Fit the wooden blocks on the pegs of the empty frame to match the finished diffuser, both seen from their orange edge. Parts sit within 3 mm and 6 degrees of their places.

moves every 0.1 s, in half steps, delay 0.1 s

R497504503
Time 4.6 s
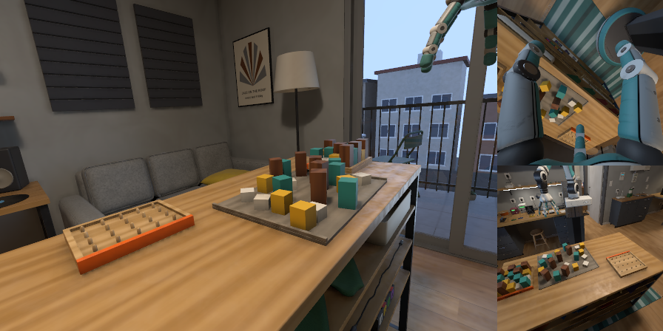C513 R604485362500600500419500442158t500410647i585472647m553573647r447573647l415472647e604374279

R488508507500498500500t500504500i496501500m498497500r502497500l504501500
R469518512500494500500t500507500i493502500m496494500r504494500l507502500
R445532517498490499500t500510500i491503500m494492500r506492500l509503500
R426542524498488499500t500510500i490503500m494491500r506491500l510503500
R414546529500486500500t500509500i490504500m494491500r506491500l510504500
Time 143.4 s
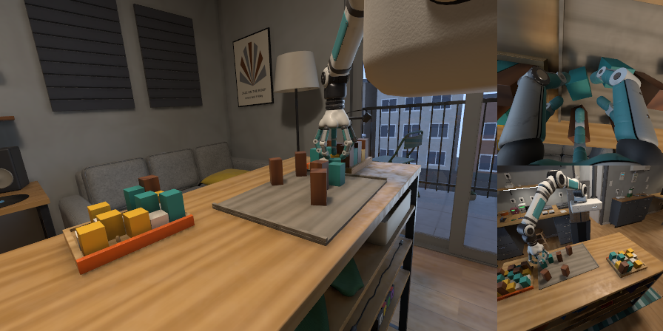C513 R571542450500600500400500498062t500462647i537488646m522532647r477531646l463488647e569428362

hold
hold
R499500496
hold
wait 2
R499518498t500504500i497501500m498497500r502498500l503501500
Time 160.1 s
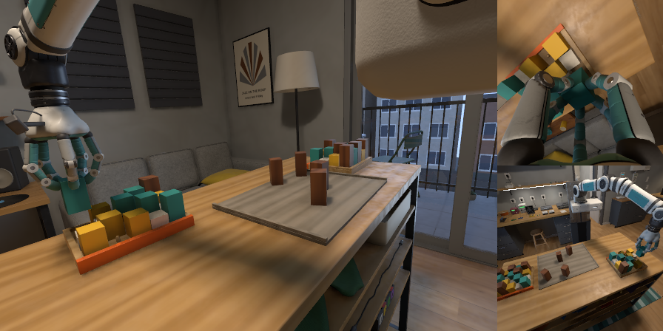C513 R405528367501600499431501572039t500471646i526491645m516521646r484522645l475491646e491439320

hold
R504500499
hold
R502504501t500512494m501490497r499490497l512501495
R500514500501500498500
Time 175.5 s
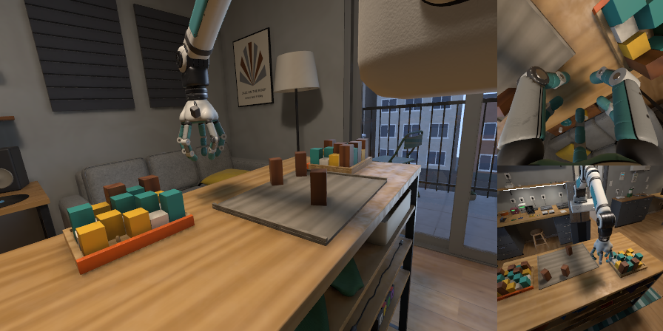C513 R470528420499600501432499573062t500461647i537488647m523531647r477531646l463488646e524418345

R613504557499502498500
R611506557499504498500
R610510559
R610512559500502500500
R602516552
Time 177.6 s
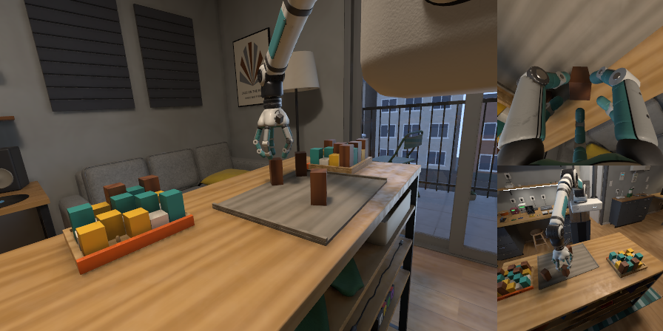C513 R519537447500600500434500576062t500461647i537488647m522531647r477531646l463488646e544428359

R502530499500506500500t500509500i492503500m495493500r505494500l507503500
R502530499t500511500i490503500m493491500r506492500l510503500
R501520498t500508500i493502500m497495500r506492500l510503500
R501508498t500505500i495502500m496495500r503496500l504501500
Rt500500499i500501500m499499499r499500500l504501500
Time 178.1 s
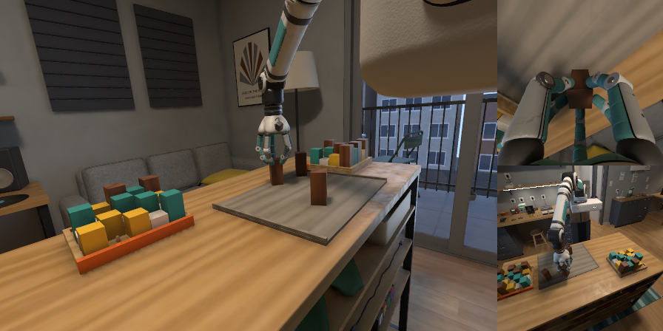C513 R520542447500600500436500577042t500472647i528490647m517523647r483524647l473491647e544432360

Rt500504498i495502497m496495497r503495497l504501498
Rt500509497i489504495m493490495r507490495l510503496
Rt500512495i485505493m490486493r511486493l514505493
R501502498
Ri488506494m491488493r510487493
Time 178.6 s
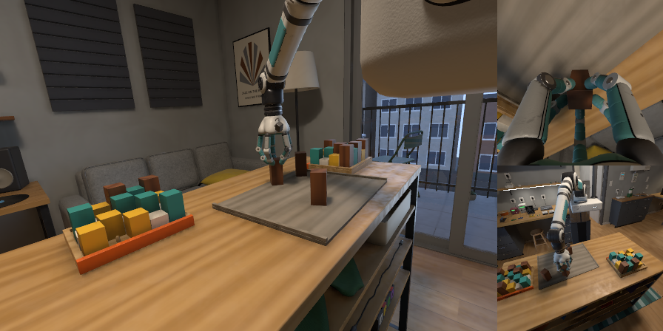C513 R520542447500600500436500577039t500474646i524490646m516521646r483524646l474492646e544432360

R502502499m490488493
Ri489507495
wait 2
R501474498
R501442498
R501406498t500509496i490508495
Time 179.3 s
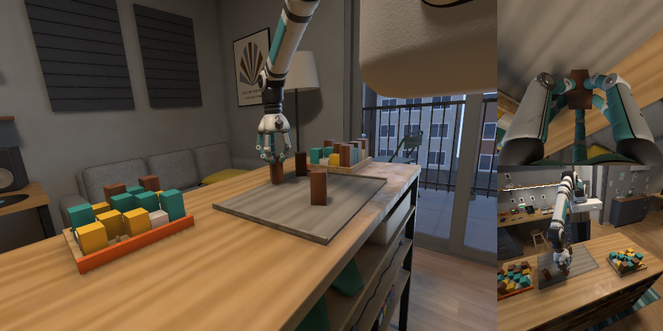C513 R520536447500600500436500577039t500474646i524490646m516521646r483524646l474492646e544428359

R501384496
R501372498
R492380491498498499500
R455420468498490499500
R416464445500482500500
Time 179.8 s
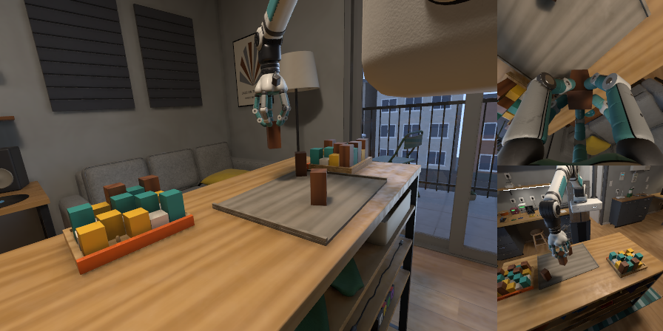C513 R516507444500600500434500575039t500474646i524491646m516521646r483524646l474492646e544412351

R395490430500478500500
R392496427500476500500i490509495m489489493
R394500428500476500500
R396500428500476500500
R396502428499476502500
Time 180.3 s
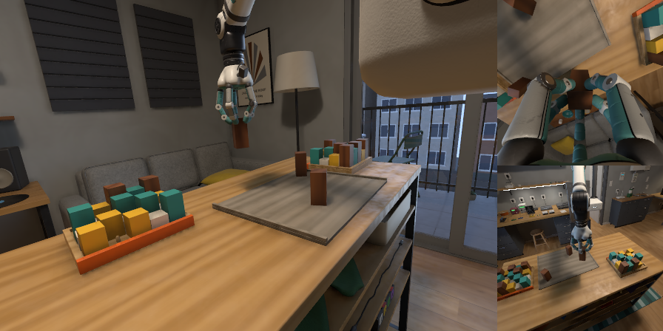C513 R486505425500600500419500559039t500474646i524492646m515522646r482524646l474492646e532406342

R394500428499476502500
R394500428499476502500
R395500430499476502500i491508495m490488493l513506493
R395502430499478502500
R396500428500478500500
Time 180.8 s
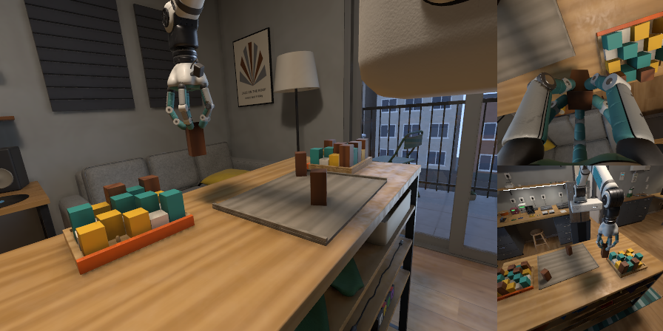C513 R456505405499600500408499539039t500474646i524492646m515522646r482524646l474492646e519407333

R396500428500476500500
R399502431499476502500
R411508439499480502500
R429518450499484502500
R462532472499490502500
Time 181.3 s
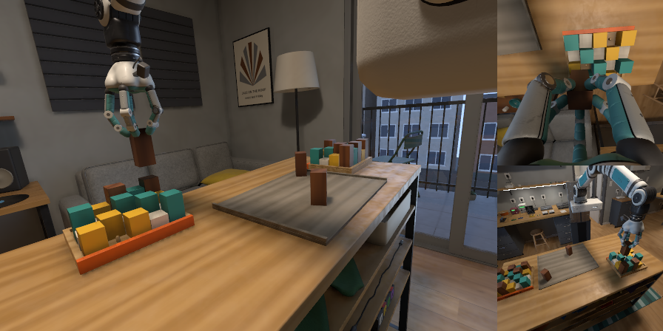C513 R430507388500600500402500520039t500474646i524492646m515522646r482524646l474492646e506414327

R492540491
R504528501
hold
R504500499
hold
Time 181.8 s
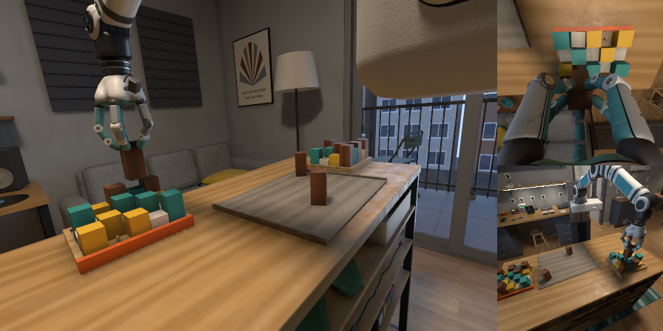C513 R428513387499600500402499519039t500474646i524492646m515522646r482524646l474492646e505417327

R504502499
R504510499501498502500
R506518500501496502500t499508497i492508496r511486492l514507493
R506514500
R504510499500498500500
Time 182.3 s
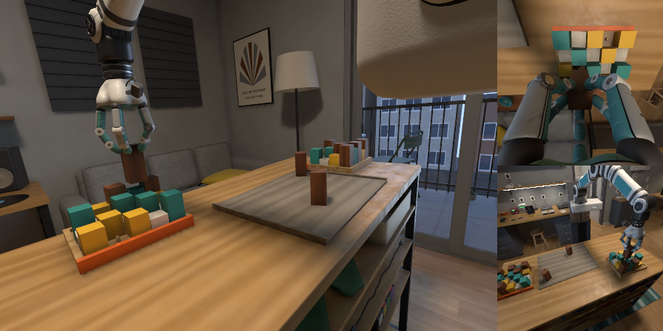C513 R429516387498600500401498517039t500474646i524492646m515522646r482524646l474492646e505417328

R502514499
R502522499
R504534499
R504546499
R504552499
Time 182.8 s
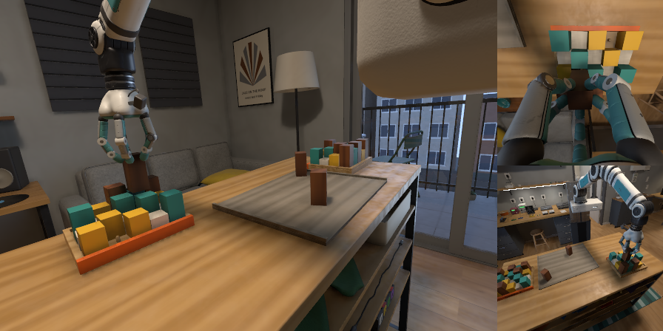C513 R429524387498600500401498516039t500474646i525492646m515522646r482524646l474492646e503421329

R502550501
R502550499
R502548499
R502538499
R502526499
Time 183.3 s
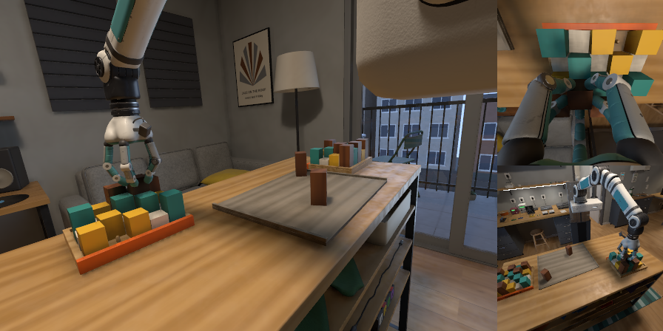C513 R429537387498600500401498516039t500474646i525492646m515522646r482524646l474492646e501428330

R502518501
R502516499
R502510499
hold
hold
Rt499504498i496504498m495493497r506493496l507503497
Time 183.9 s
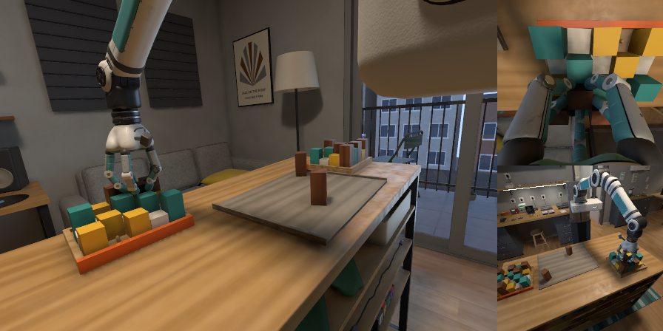C513 R428539387498600500401498516039t500474646i525492646m515522646r482524646l474492646e501430331

Rt500499500i499500500m500499500r500499500l501500500
R504500499i501500500m500501500r500501500l499500500
Rt500499500i501500500m500501500
R502500499t500499500i502500500m500501500r500500499l499500500
R502494499m501501500r500500499
R505472497t500494500i506499500m503504500r497503500l495498500
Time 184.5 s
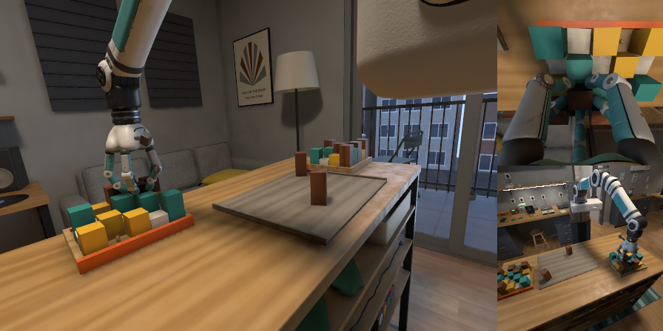C513 R428539387498600500401498516044t500472646i526491646m516524647r481526646l472491646e501430331

R516450501t500491500i509498500m506507499r495507500l491497500
R557456504500498500500t500490500i509497500m506507499r495508500l491497500
R602478508500496500500i507498500r497505500l494498500
R626492511500496500500r500501500
R630498510500496500500
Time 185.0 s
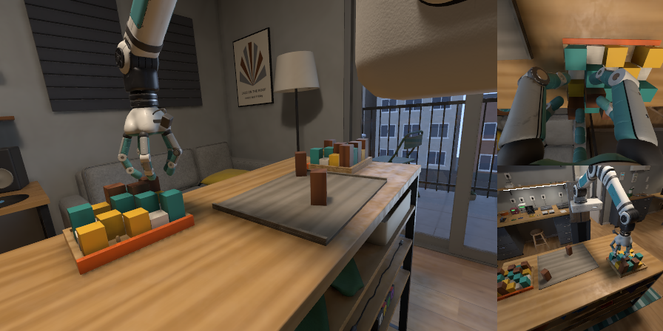C513 R447531389498600501401498514062t500461646i536488646m522531646r476533646l463488646e511412331

R630502510499494498500
R628502510
R628500510501496498500
R630500510501494498500
R630502510
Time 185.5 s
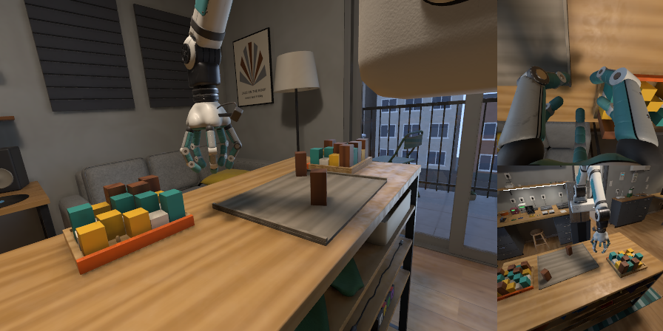C513 R482531392499600500400499509062t500461646i537488646m523532646r477532646l463488646e527399332

R630502510501496498500
R628502510501494498500
R628504510499494498500
R628508510499496498500
R626510509501496498500
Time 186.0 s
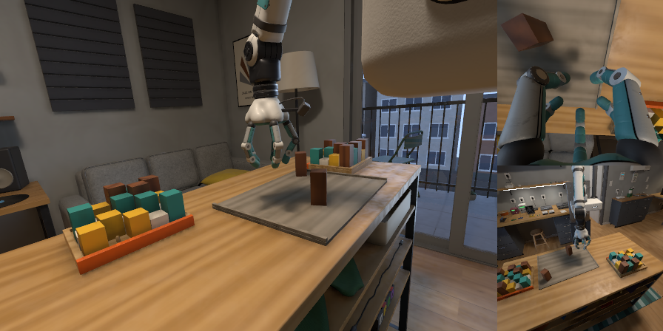C513 R517531395499600500400499505062t500461646i537488646m523532646r477532646l463488646e543392334

R616512508501496498500
R600516508501496498500
R573522506
R549524502
R525516501
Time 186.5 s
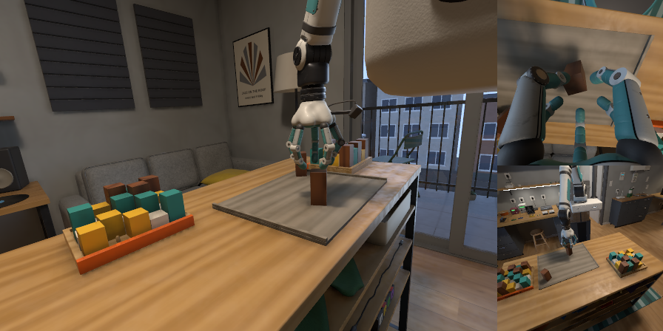C513 R541536397500600500400500502062t500461646i537488646m523532646r477532646l463488646e554392338

hold
R499500498500498500500
R499500498
R501502498500500500500
R501506498t500501500i499500500m500499500r501499500l501500500
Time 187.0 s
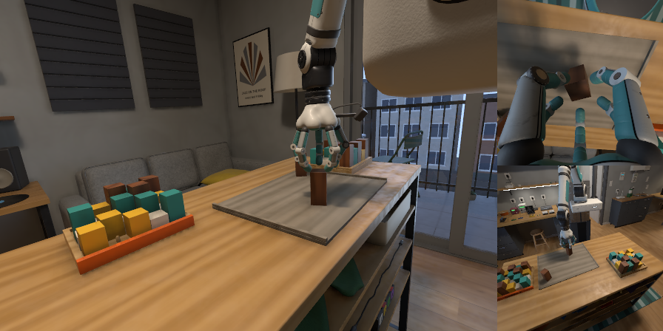C513 R542537397500600500400500501062t500461646i537488646m523532646r477532646l463488646e554393338

R500522500t500504500i496501500m498497500r503496500l504501500
R500538500t500508500i493502500m496494500r505493500l508502500
R501538498t500510500i490503500m494492500r506491500l510503500
R502526499t500510500i490504500m493491500r506491500l511503500
R502514499t500502499i497501499m498497499r502497499l503501499
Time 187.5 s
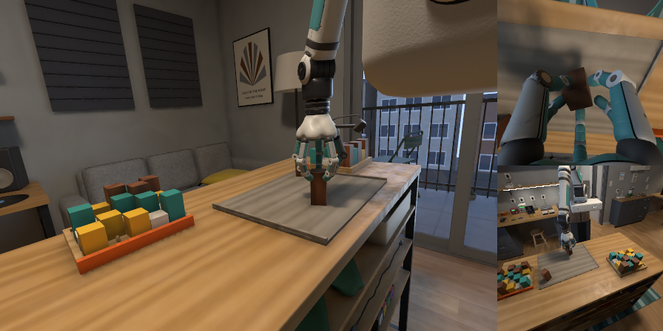C513 R542544397500600500400500501043t500471646i528491646m518524646r483524647l471491647e553397342

Rt500504498i493502497m496494497r505494497l508502497
Rt500508496i488503494m493491494r507490494l513504494
Rt500509496i487504494m492490494r508489494l514505493
R500496500i488503495
R495472496m492492496
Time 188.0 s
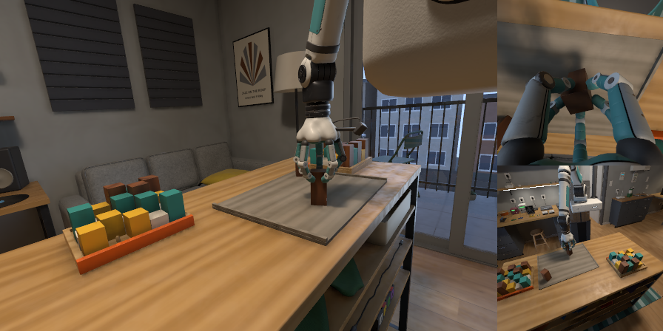C513 R542544397500600500400500501038t500473645i526493645m517521645r485522645l473491646e553397343

R485446494i489501496m492493496
R461426485500504500500r506489495
R434422475500508500500m491493496
R409432468500512500500
R396450462500512500500
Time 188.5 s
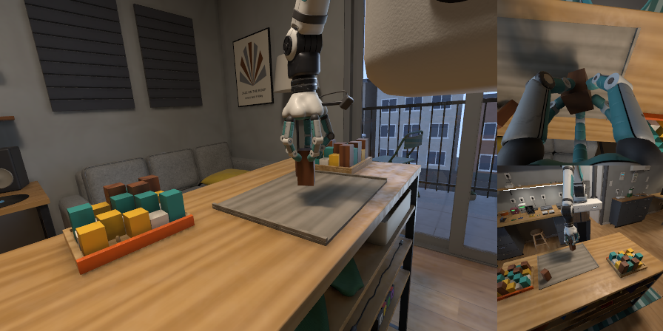C513 R528526392500600501400500507038t500473645i526493645m517521645r484522645l473491646e549387330

R388466462500514500500
R384476461500514500500
R383484458498514501500i489500496m491494496l514505494
R383490458499514502500
R384496461499514502500
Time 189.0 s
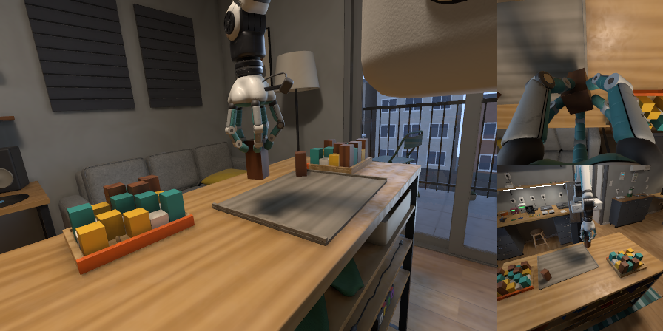C513 R496520381501600501402501520038t500473645i526493645m516521645r484522645l473491646e536386322

R384498461499514502500
R382502460500514500500i489499495
R383502458500514500500
R385504459499514502500
R384504461499514502500
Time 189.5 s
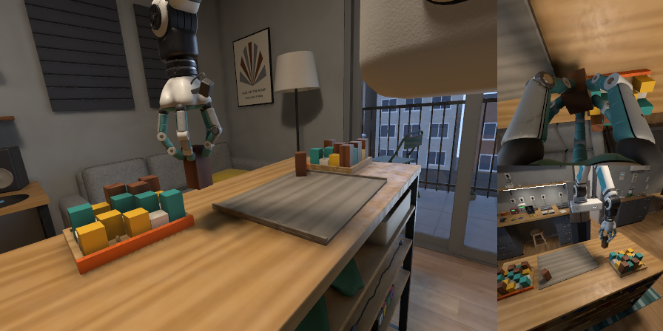C513 R463520370502600500406501533038t500473645i525492645m516521645r484522645l472491646e521393318

R384506461499514502500
R386508461499514502500
R398512464499512502500
R411516468499510502500i489498496m491495496l515505493
R436520477501508502500
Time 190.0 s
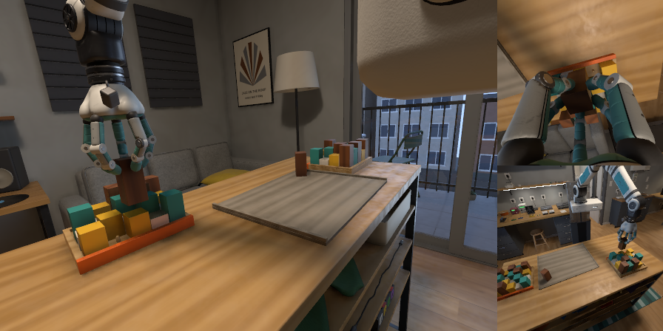C513 R433522360502600500411502545038t500473645i525492645m516521645r484522645l472491646e505405316

R461520485501506502500
R483512493
R497504497
hold
hold
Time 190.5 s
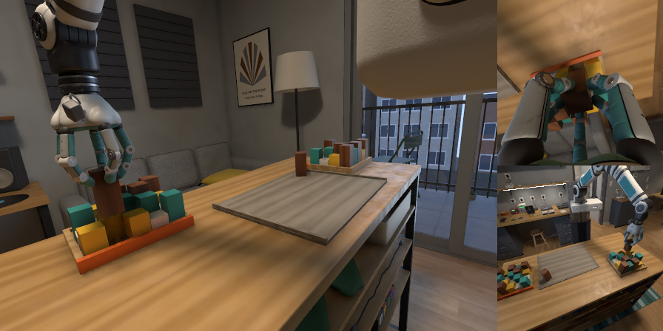C513 R427525358501600500412501547038t500473645i525492645m516521645r484522645l473491646e502409315

hold
hold
R504500501
R506498502t500508497i489497496m491496496r507489494
hold
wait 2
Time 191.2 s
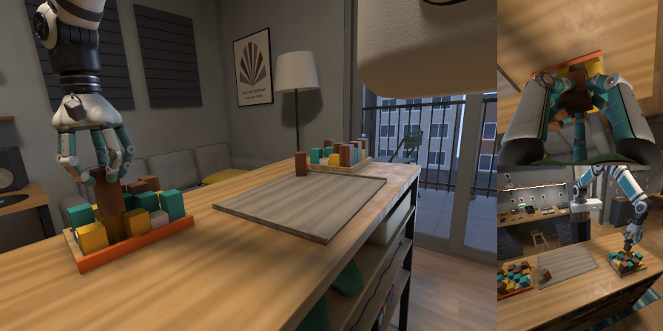C513 R427525358501600500412501547038t500473645i525492645m516521645r484521645l473491646e502409315

R502514499
R502528499501498498500
R502530499
R502524499
R504526499
